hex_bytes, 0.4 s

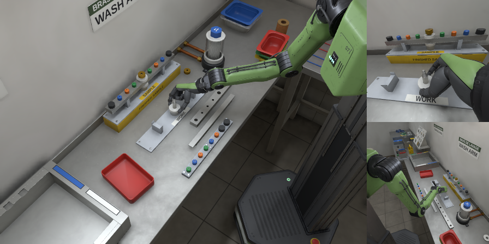R -20 1138 982, -44 78 -45, -72 0 70, 28, tips 17 16 125, 15 73 126, 6 45 62, -10 43 55. Base. Camera 1183, 1 79 62, 100 -1 0

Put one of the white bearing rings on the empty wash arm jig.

8057F8809800800800AF57FF75A80C7E38A6813800800800800800800800800800
